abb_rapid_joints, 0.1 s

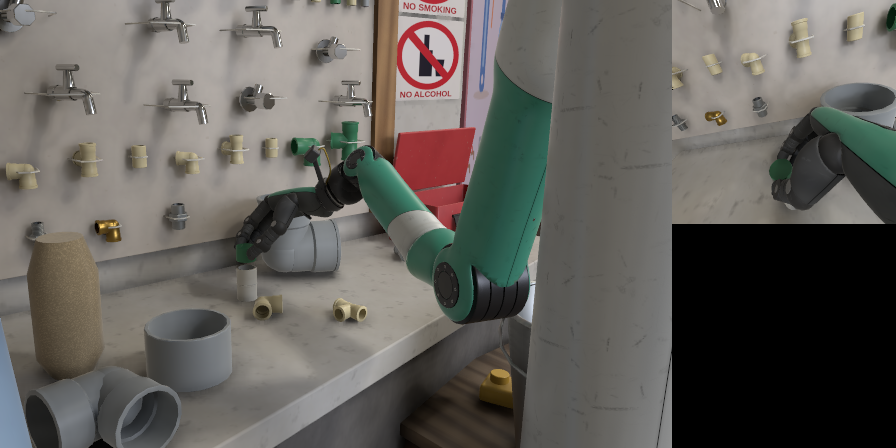R joints -26 11 99 41 -72 11, 521 429 103, -38 60 -71, 85 53 -1, 28, tips 21 32 153, 30 81 155, 6 80 154. Camera -595 178 428, 97 8 -24, 8 -100 1
MoveAbsJ [-26.0,11.3,98.7,41.1,-72.0,10.7], vmax, fine, tool0;
g_MoveTo 28.3;
Set_thumb [21.1,31.8,153.1];
Set_index [29.7,81.2,155.3];
Set_middle [6.0,79.8,153.9];

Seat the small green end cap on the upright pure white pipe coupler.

MoveAbsJ [-26.0,10.8,97.4,41.3,-70.4,9.4], vmax, fine, tool0;
g_MoveTo 13.3;
Set_thumb [23.3,46.7,149.8];
Set_index [29.2,69.3,152.0];
Set_middle [6.3,77.2,152.9];
